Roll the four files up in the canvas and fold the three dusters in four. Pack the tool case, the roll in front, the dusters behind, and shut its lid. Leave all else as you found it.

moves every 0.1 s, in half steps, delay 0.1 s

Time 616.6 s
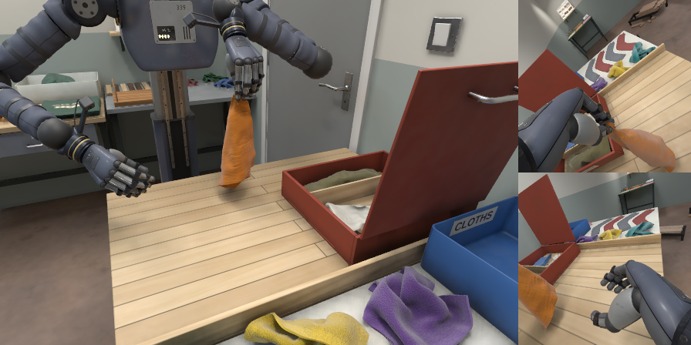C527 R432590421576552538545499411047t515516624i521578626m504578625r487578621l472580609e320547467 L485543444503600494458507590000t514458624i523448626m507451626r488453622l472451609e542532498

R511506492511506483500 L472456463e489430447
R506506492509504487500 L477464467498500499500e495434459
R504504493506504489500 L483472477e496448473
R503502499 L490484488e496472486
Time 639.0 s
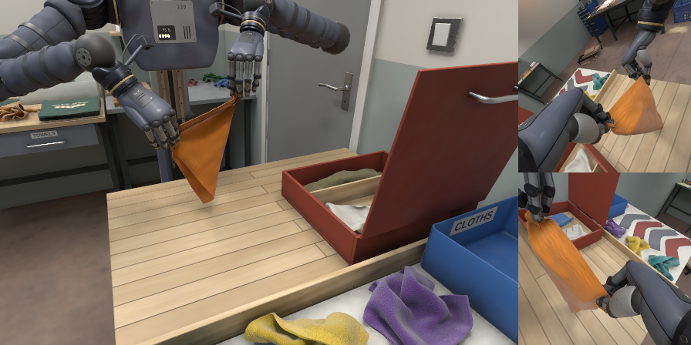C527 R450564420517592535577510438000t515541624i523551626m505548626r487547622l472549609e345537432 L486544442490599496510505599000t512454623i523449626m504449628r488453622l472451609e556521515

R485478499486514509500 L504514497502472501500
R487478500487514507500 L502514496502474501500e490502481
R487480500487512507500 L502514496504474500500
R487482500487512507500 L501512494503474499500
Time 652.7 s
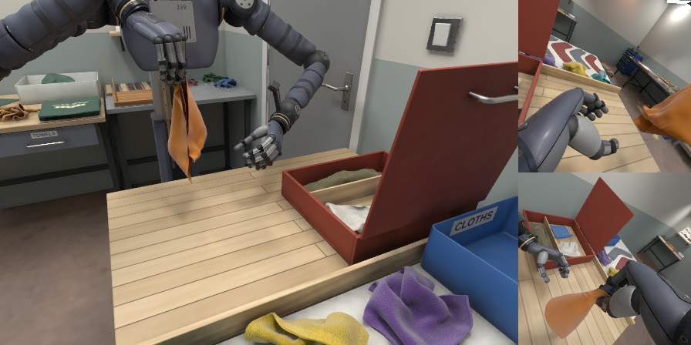C527 R455533425512599502591489460000t515542624i523551626m505548626r487547622l472549609e356524422 L490582439415535460458501591048t515485624i521421626m504422625r488421622l473420609e550544550

R499498502500472500500 L497504496499500506500
R499500502500472500500 L497506496497500505500
R498500499500472500500 L497506496497500505500
R498498499500472500500 L497506496497500505500
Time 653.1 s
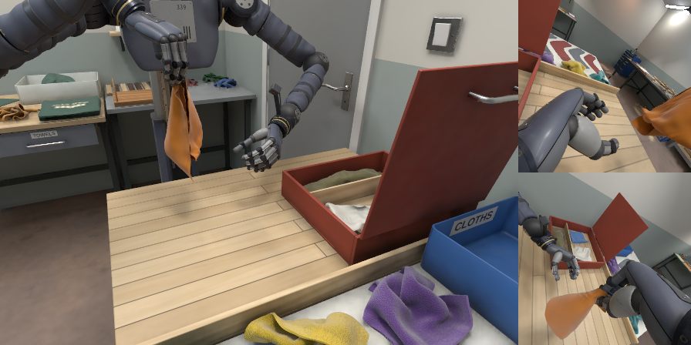C527 R455533426511599505598489482000t515542624i523551626m505549626r487547622l472549609e355524422 L489583438414530460458500591048t515485624i521421626m504422625r488421622l473420609e549546549

R499498502500472500500 L496504495497498505500
R499498502500472500500 L496506495497498505500
R499498502500472500500 L496504495497500505500
R499500502500472500500 L496506495497500505500
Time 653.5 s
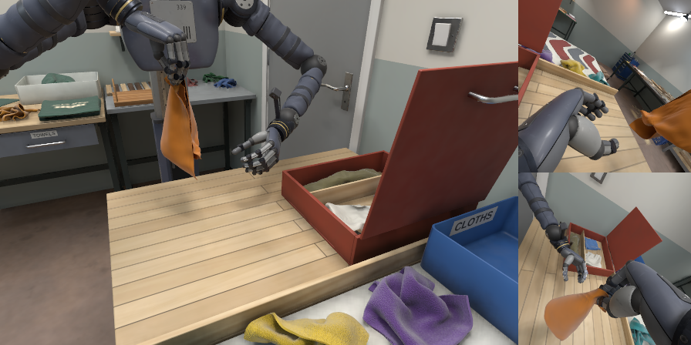C527 R455532426510599507599490503000t515542624i523551626m505549626r487547622l472549609e356525422 L488584437413526459457500590048t515485624i521421626m504422625r488421622l473420609e547548549

R499500502500472500500 L497506496497500505500
R500498500500472500500 L497504496497500505500
R500498500500472500500 L496504495497500505500
R499500502500472500500 L496506495497500505500
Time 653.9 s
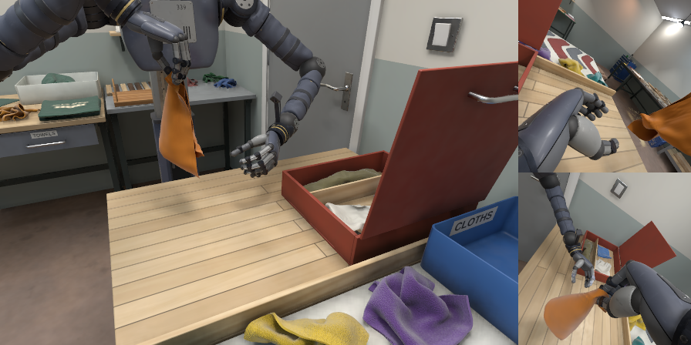C527 R455532426509599509597490524000t515542624i522551626m505549627r487547622l472549609e359525421 L487585436412522458457500590048t515485624i521421626m504422625r488421622l473420609e546550548

R499498502500472500500 L496506495499500506500
R497498501502474501500 L496504495
R498498499502478501500 L497504496498500504500
R500500500500484500500
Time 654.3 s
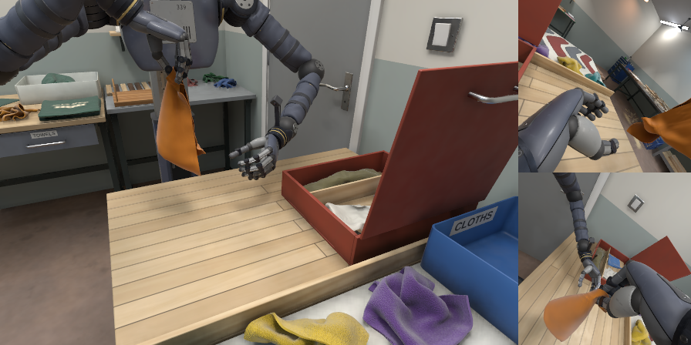C527 R454532426507599511590489542000t515542624i522551626m505549627r487547622l472549609e363525420 L487586435411518458457500590048t515485624i521421626m504422625r488421622l473420609e545551546

L498502499499500502500
R499500502500498500500
hold
hold
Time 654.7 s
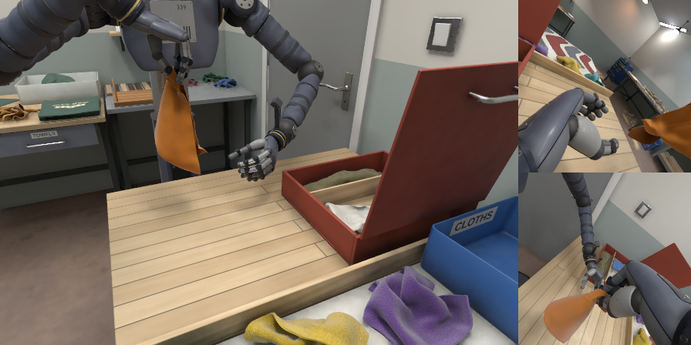C527 R454532426506599511589489545000t515542624i522551626m505549627r487547622l472549609e364525420 L486586435411517458457500590048t515485624i521421626m504422625r488421622l473420609e545551546

hold
hold
hold
hold
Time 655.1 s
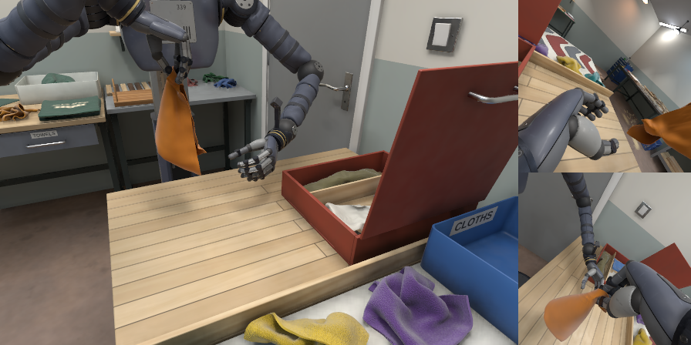C527 R454532426506599511589489545000t515542624i522551626m505549627r487547622l472549609e364525420 L487586435411517458457500590048t515485624i521421626m504422625r488421622l473420609e545551546

hold
hold
hold
hold
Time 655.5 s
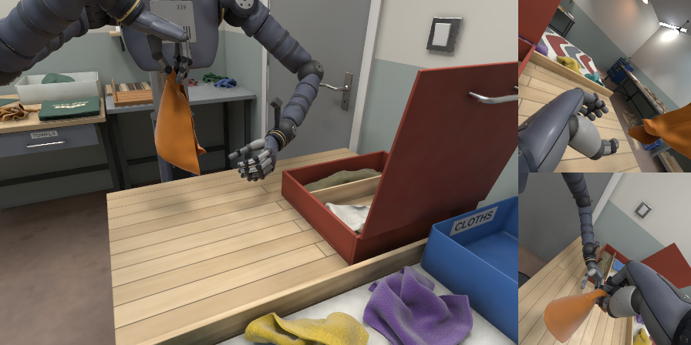C527 R454532426506599511589489545000t515542624i522551626m505549627r487547622l472549609e364525420 L486586435411517458457500590048t515485624i521421626m504422625r488421622l473420609e545551546

hold
hold
hold
hold
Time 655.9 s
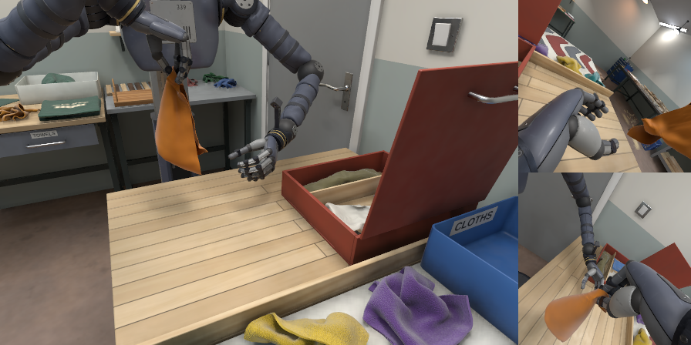C527 R454532426506599511589489545000t515542624i522551626m505549627r487547622l472549609e364525420 L487586435411517458457500590048t515485624i521421626m504422625r488421622l473420609e545551546

hold
hold
L490500497499500502500
L480502492498500504500
